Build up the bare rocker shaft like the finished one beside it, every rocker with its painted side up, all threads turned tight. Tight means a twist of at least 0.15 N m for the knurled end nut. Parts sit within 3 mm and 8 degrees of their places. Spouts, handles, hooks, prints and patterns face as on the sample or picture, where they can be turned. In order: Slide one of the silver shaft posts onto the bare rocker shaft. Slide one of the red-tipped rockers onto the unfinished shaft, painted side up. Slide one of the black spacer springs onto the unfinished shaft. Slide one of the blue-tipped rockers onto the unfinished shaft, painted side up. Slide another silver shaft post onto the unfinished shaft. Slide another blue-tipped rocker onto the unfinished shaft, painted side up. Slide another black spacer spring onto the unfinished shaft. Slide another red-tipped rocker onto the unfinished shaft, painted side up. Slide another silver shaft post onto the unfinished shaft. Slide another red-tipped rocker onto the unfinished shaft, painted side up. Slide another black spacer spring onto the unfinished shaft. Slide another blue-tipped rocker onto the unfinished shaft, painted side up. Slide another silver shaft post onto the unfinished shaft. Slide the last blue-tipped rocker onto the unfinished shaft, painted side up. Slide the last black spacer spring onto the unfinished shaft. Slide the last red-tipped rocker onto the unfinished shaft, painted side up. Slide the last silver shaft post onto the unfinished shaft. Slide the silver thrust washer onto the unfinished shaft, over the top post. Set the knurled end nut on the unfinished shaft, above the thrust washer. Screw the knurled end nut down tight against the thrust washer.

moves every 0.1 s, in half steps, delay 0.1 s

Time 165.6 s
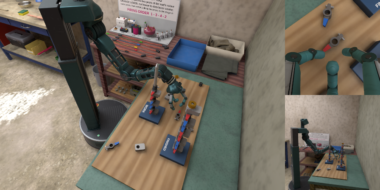C547 R555696409515586452402520505040t500471645i530517652m519489599e478678468

B519500502
B535500502
B547500501
B552500501
B550500501
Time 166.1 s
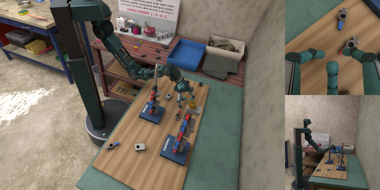C547 R571696413515586452402520505040t500471645i530517652m519489599e490678471

B542500500
B528500500
B512500499
B501500489
R492496497 B499500471
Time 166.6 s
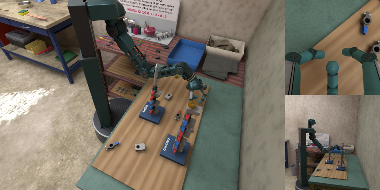C547 R587696417515586452402520505040t500471645i530517652m519489599e509678475

R496498496 B499500456
B500500453
R502502499 B500500461
B501500478
R499498503
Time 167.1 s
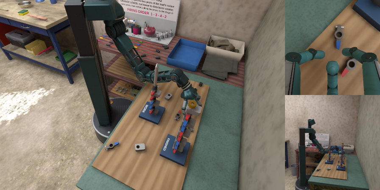C547 R572696396508586450404520519040t500471645i530517652m519489599e505678466

R503500505
R504500503
hold
hold
hold
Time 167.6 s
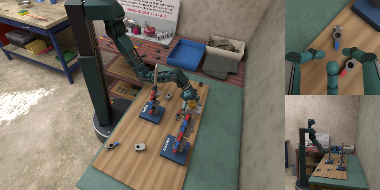C547 R573696396508586450404520519040t500471645i530517652m519489599e504678465

hold
R502508490
R503520479
R503538479
R504548487
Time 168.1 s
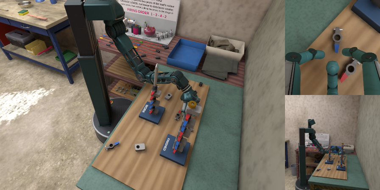C547 R573699393508586450404520519040t500471645i530517652m519489599e504678464

R513540500
R527522509
R539508510
R547502503i500500501
R546500493
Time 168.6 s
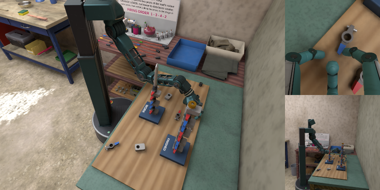C547 R579706393508586450404520519040t500471645i530517652m519489599e506677465

R543500483
R537500470
R528498461
R516498456i500500499
R506500454
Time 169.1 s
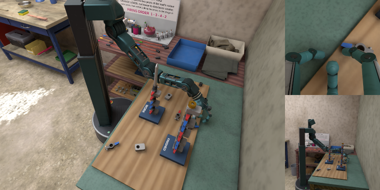C547 R589706386507586450404520519040t500471645i530517653m519489599e515665459

R492500453
R482498455
R478500466i501501501
R478500478
R486502489
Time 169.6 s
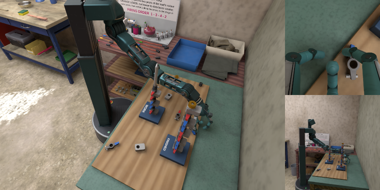C547 R586706375508586450404520519040t500471645i530517652m519489599e515656452

hold
hold
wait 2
R502488504498500501500
R504474507495502503500
R495462512487506509500
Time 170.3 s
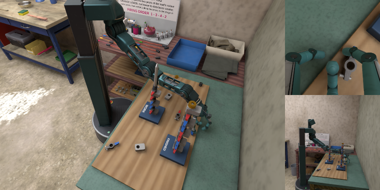C547 R585705374508586450404520519040t500471645i531518653m519489599e514657451

R478458514480510514500
R458476515477510516500
R447500511477510516500
R461526506482506514500
R483538502490504507500
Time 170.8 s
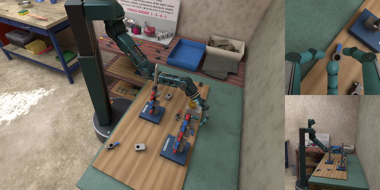C547 R577698377494576436404512523040t500471645i531518653m519489599e512667459

R495536498
R497528499
hold
R498504501
hold
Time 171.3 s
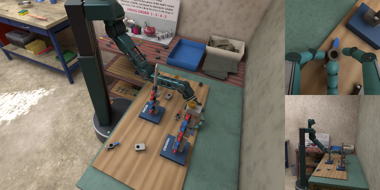C547 R574706377490573433404510525040t500471645i531518653m519489599e511670461

hold
Rt500505499i496498501
hold
Ri496498501
Rt500502500i496498501
Ri496498501
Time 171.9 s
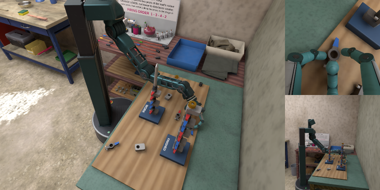C547 R574706378490573433404510525034t500476644i527516654m519489599e511671461

Ri496498501
Ri495497500
Ri494497499
Ri494496499
Ri494496499
Ri494497499
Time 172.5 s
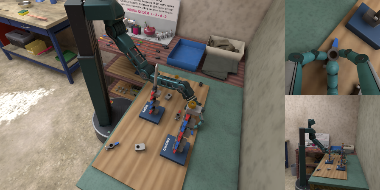C547 R574706377490573433404510525029t500477644i521512655m519489599e511671461

Rt500501498i494496499
hold
Ri494497498
Rt500503498
R500502500t500504497
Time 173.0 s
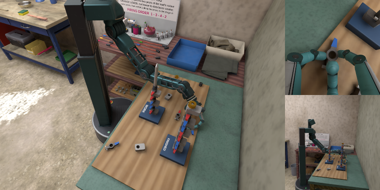C547 R574706378490573433404510525027t500476643i518510655m519489599e511671461

Rt500506497
hold
hold
R499498498
R499488498e500488500
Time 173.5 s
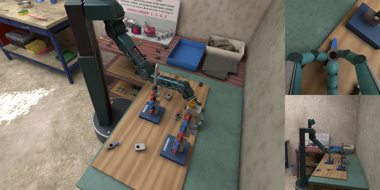C547 R574706378490573433404510525027t500478642i519511655m519489599e511670461

R500474500e500474500
R500460500t500499502e500462500
R500452500e500458500
R500446500t500500502e502456499
R500450500t500502500e500458500
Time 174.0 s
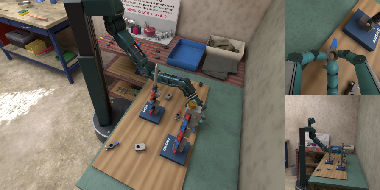C547 R574698377490573433404510525027t500476644i518510655m519489599e511663461

R501456502t500505498e500458500
R501460502t500506497e500458500
R498460501e500458500
R498456501e500458500
R500456500e500458500
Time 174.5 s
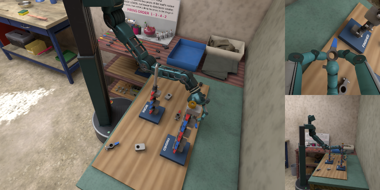C547 R574686377490573433404510525027t500477643i518511655m519489599e511652461

R500458500e500458500
R500458500e500458500
R500458500e500458500
R500458500e500458500
R500458500e500458500
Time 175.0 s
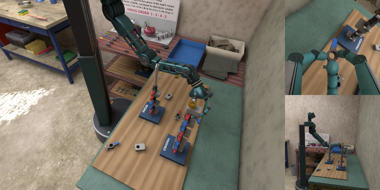C547 R574675377490573433404510525027t500478643i519511655m519489599e511640461

R499464503e500460500
R499474503e498464501
R500488500
R500496500
hold
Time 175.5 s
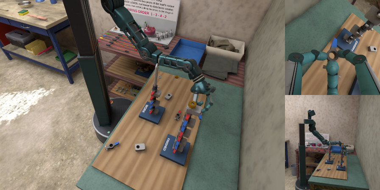C547 R574667377490573433404510525027t500478643i519511655m519489599e511631461

hold
hold
R493488504498504501500
R483476506498508501500
R469458514500514500500
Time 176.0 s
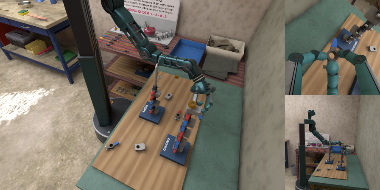C547 R574666378489573432404510526027t500478643i519511655m519489599e511632461

R455440518500520500500
R445430524500522500500
R441424525501522502500
R438422524501522502500
R440420524501520502500
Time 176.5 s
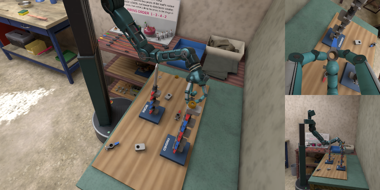C547 R562651383479573435409510541027t500478643i519511655m519489599e509635464

R438422524501518502500
R438420524500518500500
R438420523500520500500
R439422522501522502500
R439422522501522502500
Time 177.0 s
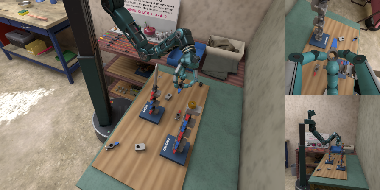C547 R545630389469573440418511556027t500478643i519511655m519489599e510634463

R442422523501520502500
R444424522501518502500
R447432520501516502500
R461450515501512502500
R478468509500508500500
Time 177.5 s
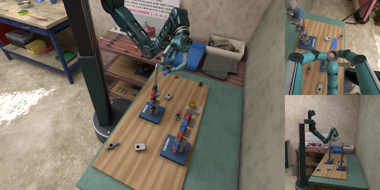C547 R529610396458574446428510569027t500478643i519511655m519489599e514626459

R490484503
hold
R500500500499502503500
hold
R501500502500500500500
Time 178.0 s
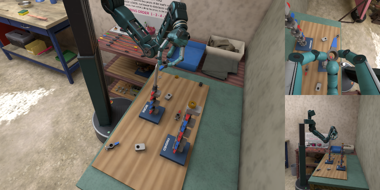C547 R526606397456573448431510572027t500478643i519511655m519489599e515624458

R499500503
R491500509
R483500520
R473502531
R467504537
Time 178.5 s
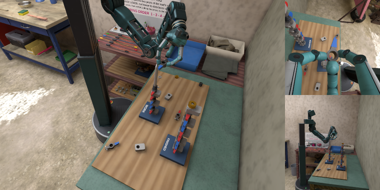C547 R525606399456573448431510572027t500478643i519511655m519489599e515625459

R473512531
R483516520
R493524508
R498528501
R500530500
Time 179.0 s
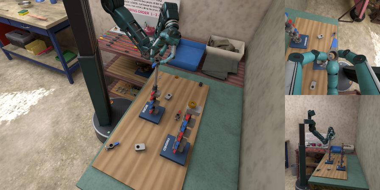C547 R519610405456573448431510572027t500478643i519511655m519489599e512631462

R498534501499498498500
R499550503499494498500
R499570503500492500500
R498584501500488500500
R498592501500486500500
